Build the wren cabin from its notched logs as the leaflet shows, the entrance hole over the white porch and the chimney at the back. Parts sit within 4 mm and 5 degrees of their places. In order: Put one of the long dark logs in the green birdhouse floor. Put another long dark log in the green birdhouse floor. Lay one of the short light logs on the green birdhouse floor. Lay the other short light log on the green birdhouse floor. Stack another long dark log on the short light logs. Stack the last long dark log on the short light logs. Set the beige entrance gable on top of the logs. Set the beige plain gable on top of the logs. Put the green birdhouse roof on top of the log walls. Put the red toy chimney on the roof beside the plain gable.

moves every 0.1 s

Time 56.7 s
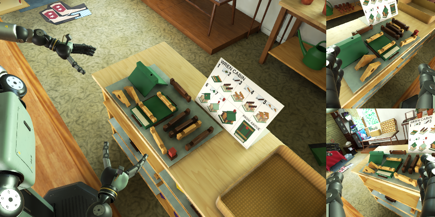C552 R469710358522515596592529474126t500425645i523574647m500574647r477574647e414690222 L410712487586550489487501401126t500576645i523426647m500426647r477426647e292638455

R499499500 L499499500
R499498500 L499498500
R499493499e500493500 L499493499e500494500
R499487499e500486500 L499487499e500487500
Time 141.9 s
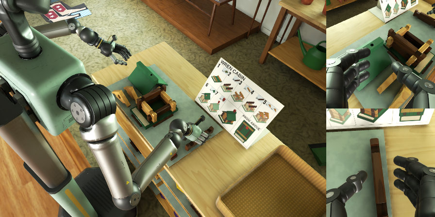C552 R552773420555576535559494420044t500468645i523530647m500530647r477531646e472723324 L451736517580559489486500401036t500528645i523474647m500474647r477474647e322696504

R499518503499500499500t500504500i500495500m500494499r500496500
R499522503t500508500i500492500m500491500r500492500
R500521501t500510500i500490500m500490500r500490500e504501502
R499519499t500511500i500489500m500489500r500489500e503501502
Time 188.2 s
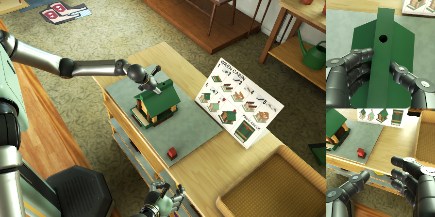C552 R511723330542559569586500448036t500472644i523526646m500526647r477526646e411692270 L496748473537586536563505423023t500520644i523480646m500480646r477480646e388714474

R502513521498504500500 Lt500499500i500501500m500501500r500501500
R503519530497506500500r500503500 Lt500501500i500499500m500499500r500499500
R503522536497507500500
R503527542496509500500 L501501502t500501500i500499500m500499500r500499500
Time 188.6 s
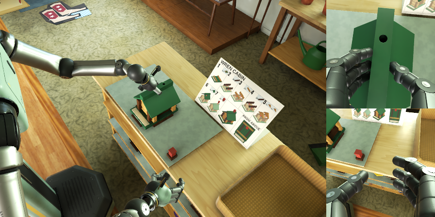C552 R511730341547562563581498442041t500470645i523529646m500529647r477529647e411697274 L496748473537586536563505423026t500522644i523479646m500478646r477478646e388713474

R504528545496509500500 Li500499500m500499500r500499500
R504530547496510501500 L501499501t500504500i500496500m500496500r500496500e501502494
R504529547496510501500 L500495501m500497500r500497500
R504530548496510501500 L500488501i500498500
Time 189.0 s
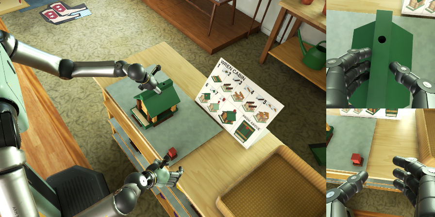C552 R513742360554566552572495431042t500469645i523529646m500529647r477529647e415707282 L496747473538586536563505422032t500525645i523476646m500475646r477475646e388714473

R504529547496510501500 L500479503t500502500i500499500
R503530547496509501500 L499470505500501500500t500502500i500499500m500499500
R503530546496509501500 L497467509500503499500r500499500
R503529544496509501500 L494474520501508496500i500499500
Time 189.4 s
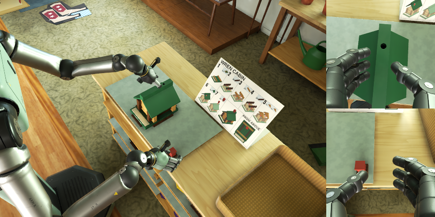C552 R514754379560569540562492422042t500469645i523529646m500529647r477529647e418719299 L495734475539585535561504421035t500527645i523474647m500474646r477475646e389714472

R503528542497509501500 L490484531503513494500t500501500
R503525536497508501500e504509521 L487493536503516493500
R502524531497507501500e506504515 L487496537503517492500
R502521522498505501500 L488498537502516492500
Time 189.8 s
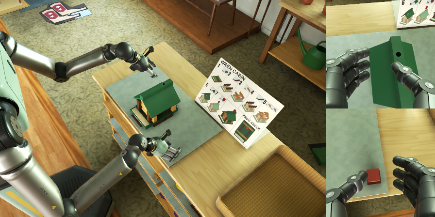C552 R515765394563572530553489416042t500469645i523529646m500529647r477529647e421725312 L490729489555579528543502410036t500528645i523474647m500474646r477474646e378721474

R502518515499503500500 L489497536502516492500
R501511508 L490496536502516492500e495509476
R501505503 L489497539501516492500e507503475
L487498540500515492500e518494481
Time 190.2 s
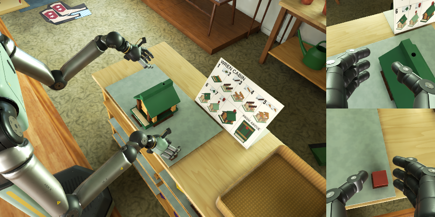C552 R515769398563572527550488414042t500469645i523529646m500529647r477529647e423725315 L485727503569571514520500402036t500528645i523474647m500474646r477474646e376725464

L487499541500515493500e526486490
L488500540500516493500e528481504
L490500535500515493500e510485530
L493498527500511494500e477496556
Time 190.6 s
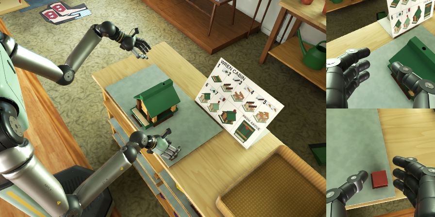C552 R516769398563572527550488414042t500469645i523529646m500529647r477529647e423725315 L479725517579562497497500400036t500528645i523474647m500474646r477474646e384718471

L494502518499508497500e463500556
R499501502 L494506511498507499500e477498533
L498504507498505499500
hold
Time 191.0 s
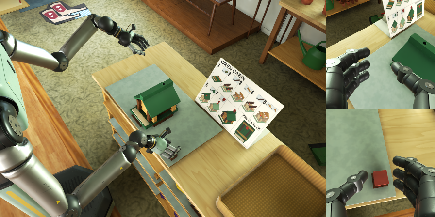C552 R515769398564572527550488414042t500469645i523529646m500529647r477529647e423725315 L476724523580559489488499401036t500528645i523474647m500474646r477474646e374717488

hold
hold
hold
hold
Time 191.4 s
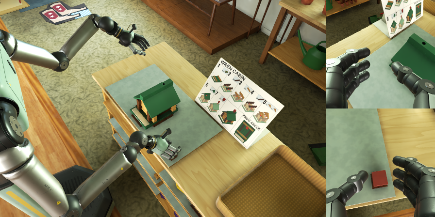C552 R515769398563572527550488414042t500469645i523529646m500529647r477529647e423725315 L477724523580559488487498401036t500528645i523474647m500474646r477474646e374716489

R501502503
R502503504 L501503503
hold
R501503503 L501503503
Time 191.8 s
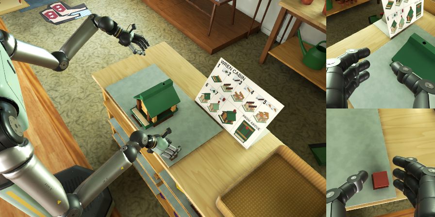C552 R516769398563572527550488414042t500469645i523529646m500529647r477529647e423725316 L477725523580559488487498401036t500528645i523474647m500474646r477474646e374716489

hold
hold
R499510499500501501500
R499518497
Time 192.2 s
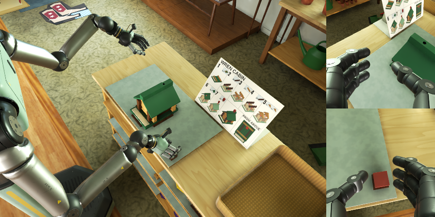C552 R516771398563573527550488414042t500469645i523529646m500529647r477529647e423726316 L477725524580559488487498401036t500528645i523474647m500474646r477474646e374716489

R499522498
R500522500
R500520502e497499494
R500515502e498498493
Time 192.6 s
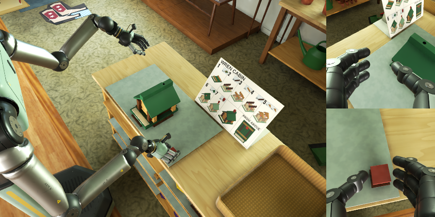C552 R515779397563573527550489414042t500469645i523529646m500529647r477529647e422726316 L477725523580559488487498401036t500528645i523474647m500474646r477474646e374716489

R500509501
hold
hold
R501502501
Rt500501500i500498500m500498500r500498500
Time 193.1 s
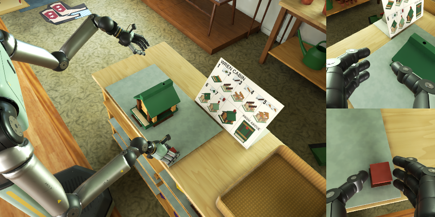C552 R515781397563573527550489414042t500469645i523529646m500529647r477529647e422726316 L477725523580559488487498401036t500528645i523474647m500474646r477474646e374716489

R501502502t500504500i500495500m500495500r500495500
R501502502t500508500i500492500m500491500r500492500
R501502502t500511500i500490500m500489500r500490500
Rt500510500i500495500m500495500r500495500
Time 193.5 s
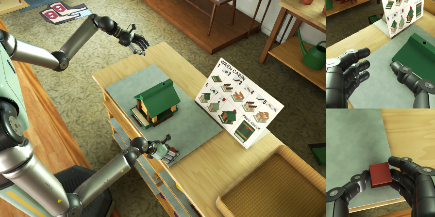C552 R515782397563573527550489414025t500477645i523520647m500519647r477520647e422726316 L477725523580559488487498401036t500528645i523474647m500474646r477474646e374716489

Rt500504500i500495500m500495500r500495500
Rt500503499i500498499m500497499r500499499
Rt500511496i500493498m500492497r500494498
Rt500520492i500489496m500488496r500491497
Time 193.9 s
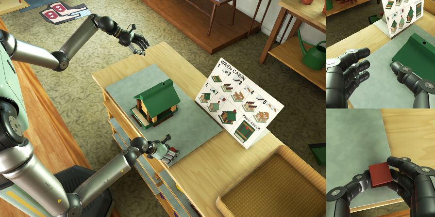C552 R515781397563573527550489414022t500479645i523519646m500518647r477516645e422726316 L477725523580559488487498401036t500528645i523474647m500474646r477474646e374716489

Rt500522490i500488496m500487495r500490497
Rt500522491i500487496m500485495
R501502501
R501502500t500521491
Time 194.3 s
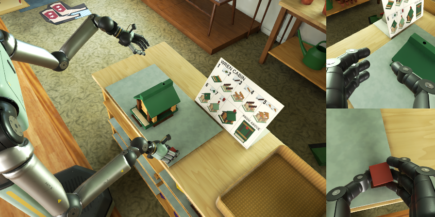C552 R515782397563573527550489414021t500480644i523519646m500519647r477515645e422726316 L477725523580559488487498401036t500528645i523474647m500474646r477474646e374716489

hold
R501502501
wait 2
R501491501
R501480503
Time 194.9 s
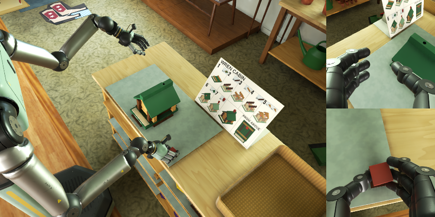C552 R515780397563573527550489414021t500480644i523519647m500518647r477515645e422726316 L477725524580559488487498401036t500528645i523474647m500474646r477474646e374716489

R500472512
R498470524
R497469536e508501513
R496472542e512500518
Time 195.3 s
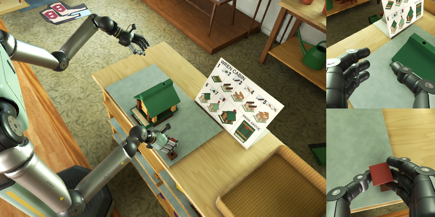C552 R514767406563573527550489414021t500480644i523519647m500518647r477515645e425726321 L477725523580559488487498401036t500528645i523474647m500474646r477474646e374716489

R495473546e512500523
R495474547e512499525
R495474547e513498527
R495474547e513496528
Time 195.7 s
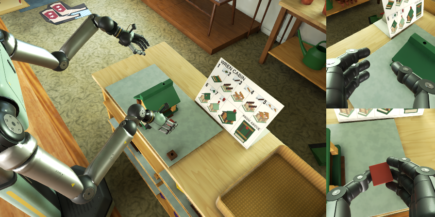C552 R512755425563573527550488414021t500480644i523519647m500518647r477515645e433725334 L477725524580559488487498401036t500528645i523474647m500474646r477474646e374716489

R494474548e513494530
R494474547e513493530
R495475547e512492531
R495474548e511489533
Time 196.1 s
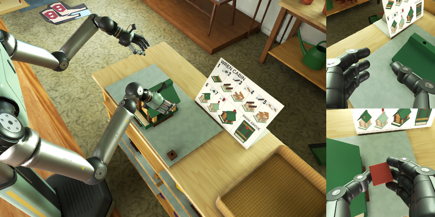C552 R510743444563573527550488414021t500480644i523519647m500518647r477515645e441720351 L477725523580559488487498401036t500528645i523474647m500474646r477474646e374716489

R495474547e509487533
R495475546e507487532
R494476546e506486533
R495479544e504485531
